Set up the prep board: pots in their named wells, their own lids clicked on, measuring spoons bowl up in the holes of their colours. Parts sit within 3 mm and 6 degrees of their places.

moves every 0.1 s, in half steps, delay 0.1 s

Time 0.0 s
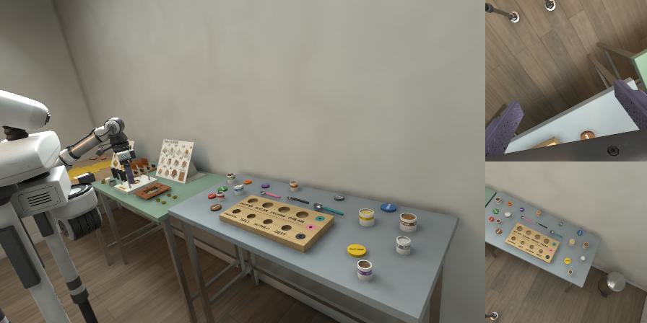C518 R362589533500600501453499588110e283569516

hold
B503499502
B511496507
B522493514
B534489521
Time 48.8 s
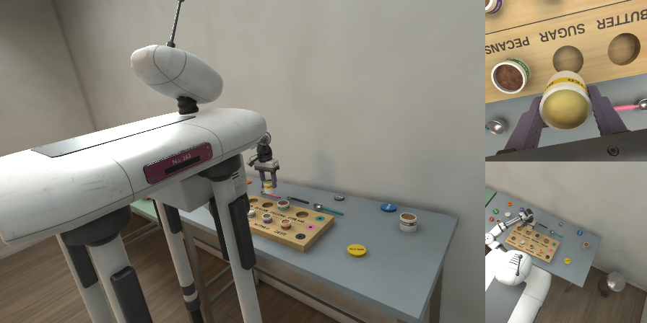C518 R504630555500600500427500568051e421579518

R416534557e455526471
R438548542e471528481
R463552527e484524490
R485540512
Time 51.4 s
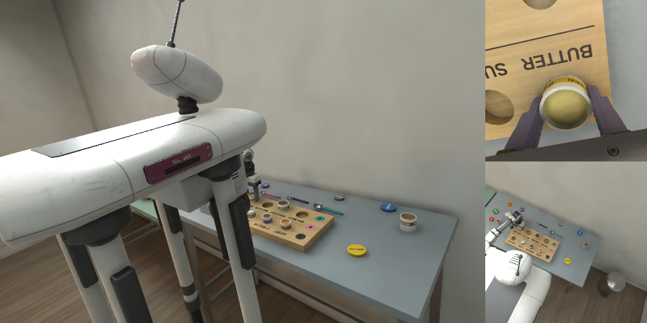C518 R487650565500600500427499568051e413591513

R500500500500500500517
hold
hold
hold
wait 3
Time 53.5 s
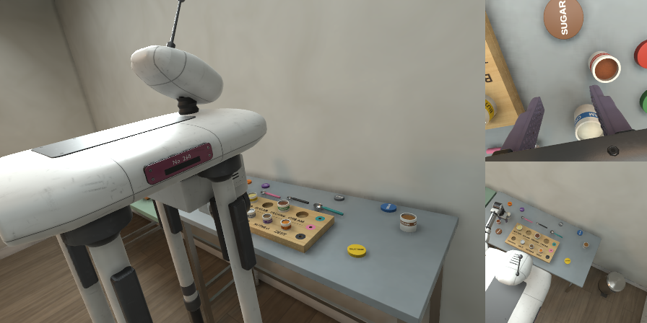C518 R454638590500600500427501568056e411586511

R457526536
R475522521
R490514511
R496508505
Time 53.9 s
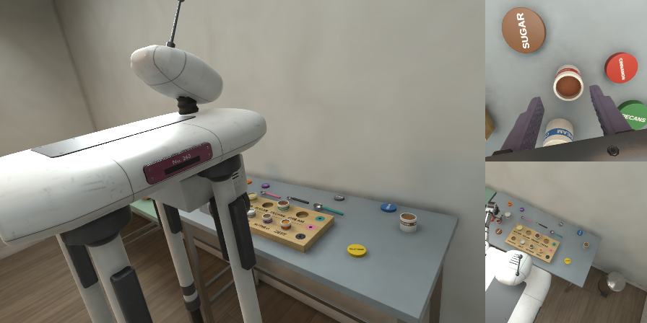C518 R444644597500600500427500568056e413589513

hold
hold
hold
R499516497
R499532496
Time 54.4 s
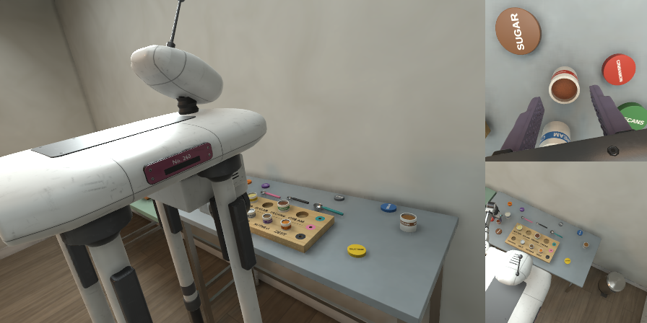C518 R444645598500600500427500568056e413590513

R499542496
R501536498
R499528497
R500518500500500500472e500504500
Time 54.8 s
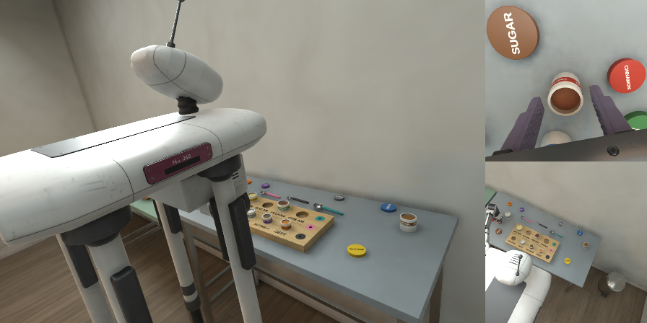C518 R444651597500600500427500568056e412593512

R500508500e500498500
R500504500e501496503
hold
hold
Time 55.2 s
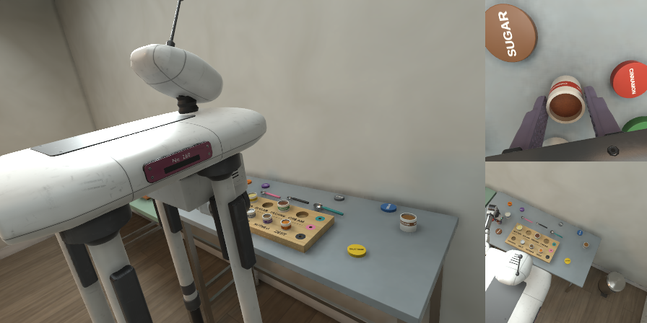C518 R444654597500600500427500568040e412594512

hold
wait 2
R503484492
R507468479
R519454454
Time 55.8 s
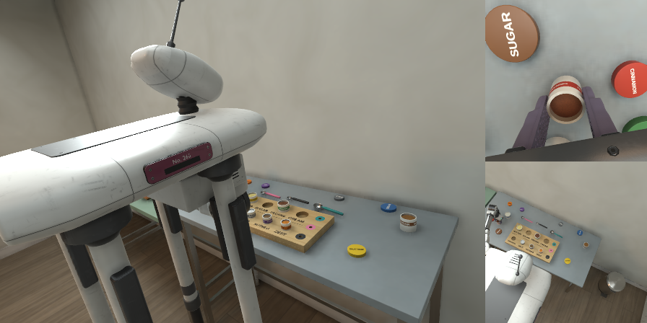C518 R444651595500600500427500568039e411592511

R530456428
R539462410e460478458
R542470402e459482453
R542476400e466482458
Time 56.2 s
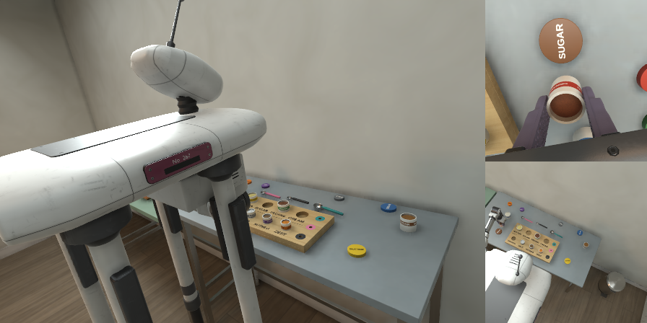C518 R451643580500600501427499568039e403588503

R543482399
R543484399
R542484400
R539492404e481492470
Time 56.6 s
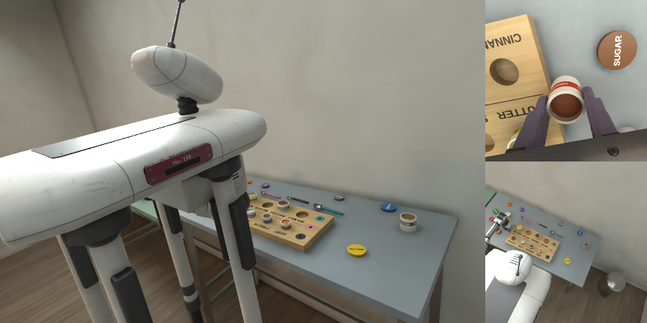C518 R459640562500600501427499568039e398587496

R536500411497500501500e484494475
R530508430e489498483
R521514452e495508492
R511516474e496506494
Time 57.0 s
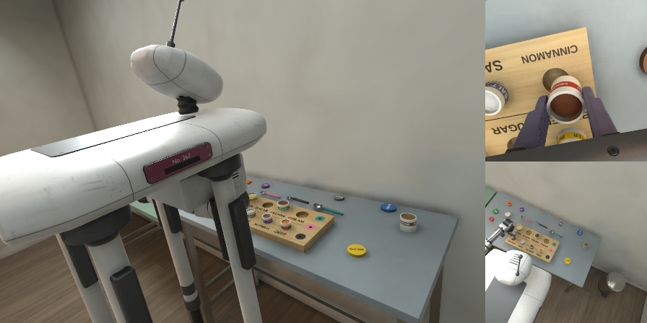C518 R466640546499600501427499568039e395586491

R506514489
R501508496
R500504500
hold
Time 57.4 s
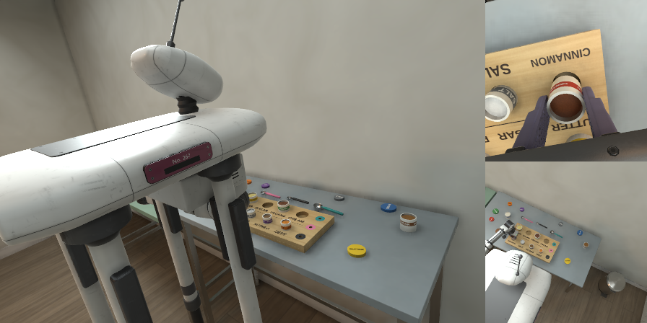C518 R467643544500600501427499568039e395588490

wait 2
R500502500
R500506500
R500510500
R500512500
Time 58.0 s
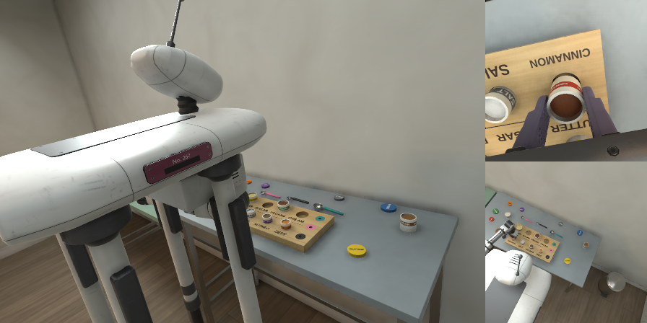C518 R467644544500600501427499568039e395588490

R500512500
R500512500
R500512500
R500514500
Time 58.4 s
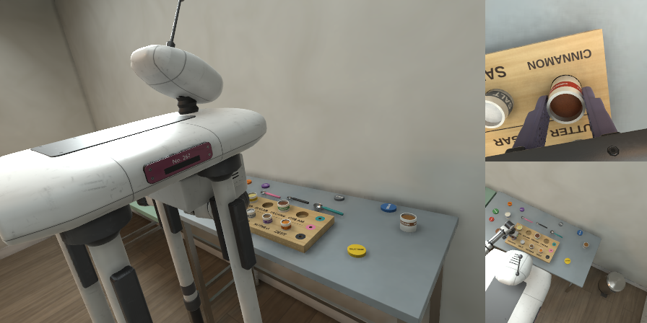C518 R467646544500600501427499568039e395589490

R500512500
R500512500
R499510502
R499510502
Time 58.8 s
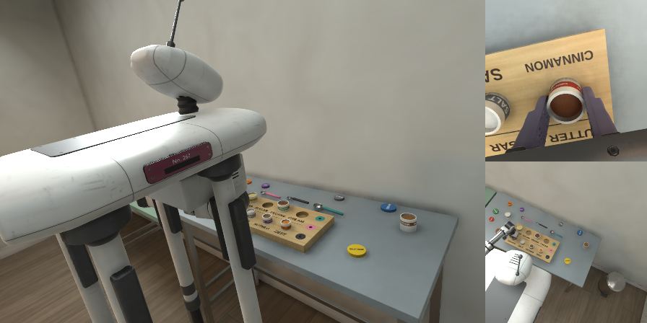C518 R467649544500600501427499568039e395591490

hold
R500502500
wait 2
R500500500500500500517
hold
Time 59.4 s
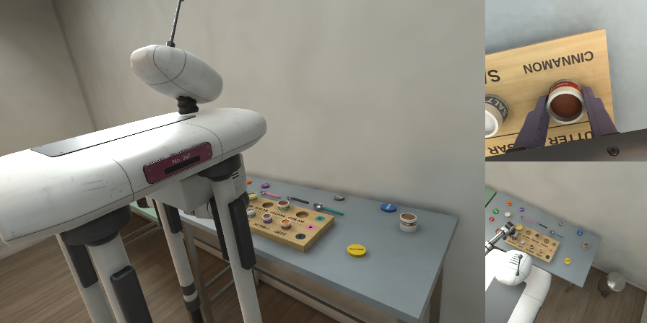C518 R467650544500600501427499568039e394591490

hold
hold
hold
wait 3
R501478504
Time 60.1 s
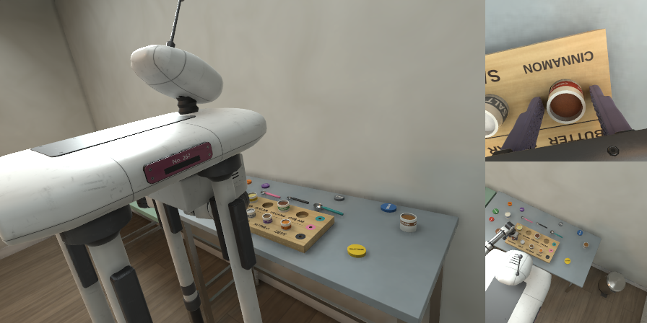C518 R467650544500600501427499568056e394591490

R501456515500500500512
R501440545e518464526
R503440575e531462543
R506456602e543474558
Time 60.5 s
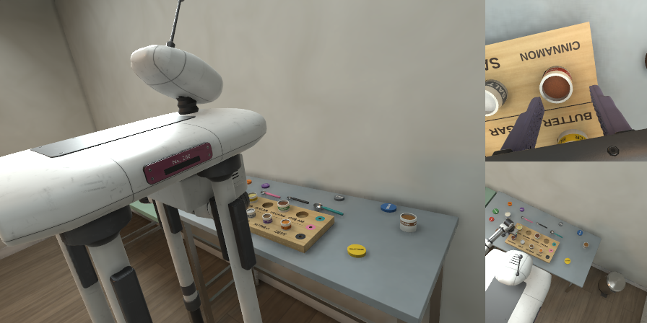C518 R467639552500600501427499568068e398586495

R507480615e549494564
R505498621e555504566
R505508621501500498500e558506563
R505512621e564506564
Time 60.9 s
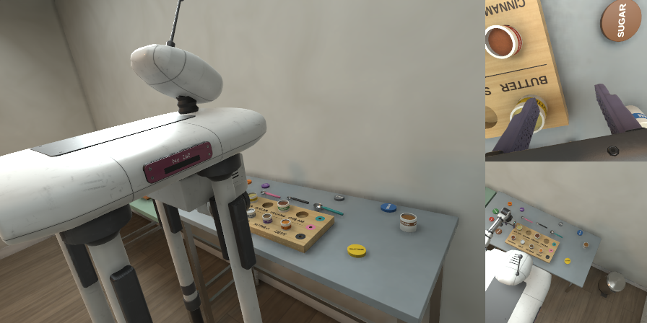C518 R468637576500600499427501568068e408585508

R505512621e572504564
R506514619e576504559
R506516613
R505518593
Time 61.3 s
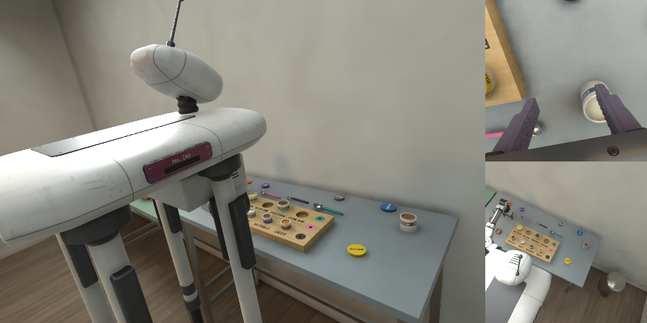C518 R468639596501600499427501568068e419586518

R503518569
R500518540504500501500
R499514521
R499510508
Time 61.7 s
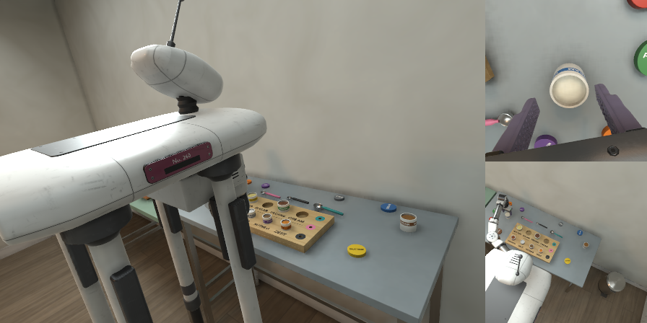C518 R469643609500600500427500568068e432588526

R499504504
hold
hold
R498518499
R498536499
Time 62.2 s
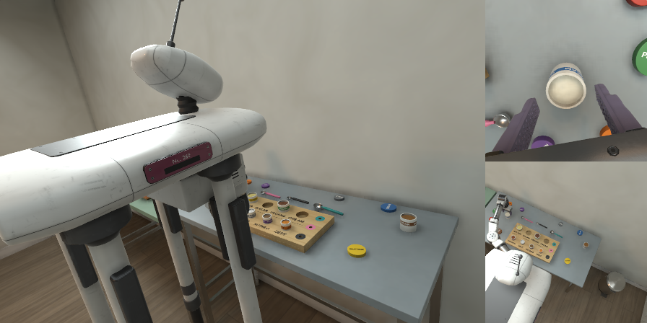C518 R469643609500600500427500568068e433588526

R500548500
R499544502e497516501
R500534500
R500520500500498500472
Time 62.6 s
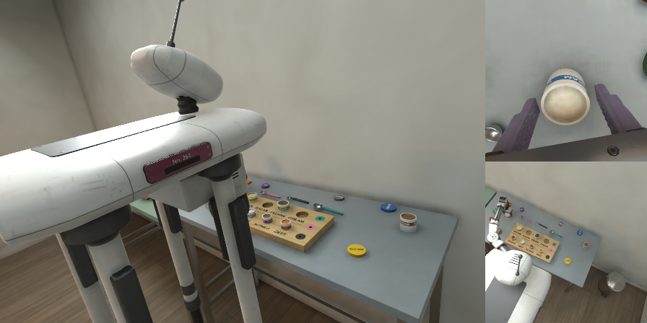C518 R468653609500600500427500568068e432593526

R500510500
R500506500500500500500
R500502500
hold
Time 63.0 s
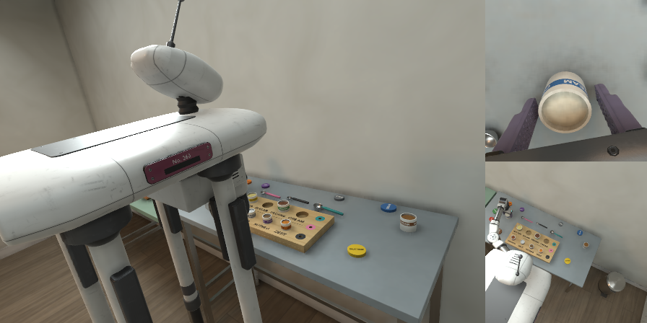C518 R469654609500600500427500568055e432594526

hold
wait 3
R501478498
R502454494
R511426483
